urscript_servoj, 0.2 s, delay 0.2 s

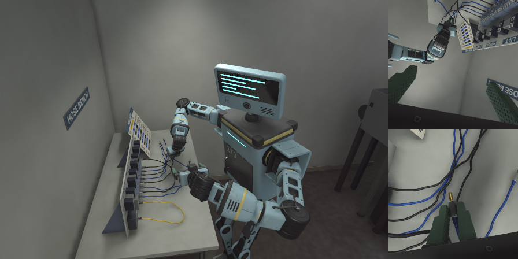R joints 103 68 -115 132 -119 99 -29, 319 -400 151, 6 -49 -87, -99 -11 -1, 14. L joints 104 52 -81 98 -26 60 -63, 436 106 451, -15 -93 -33, 99 -15 0, 110. Torso joints 509. Base. Camera 761 833 1085, -38 -78 -49, -90 44 1
servoj([1.7980, 1.1947, -2.0028, 2.3108, -2.0822, 1.7303, -0.5111]) # right
rq_move(224) # right
servoj([1.8130, 0.9125, -1.4066, 1.7117, -0.4569, 1.0531, -1.1018]) # left
rq_move(1) # left
set_torso([0.509])
set_base([0.000, 0.000, 0.0000])

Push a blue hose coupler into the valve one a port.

servoj([1.8463, 1.0237, -1.9186, 2.2964, -1.9954, 1.7748, -0.5826]) # right
rq_move(255) # right
set_base([0.000, 0.000, -0.0005])
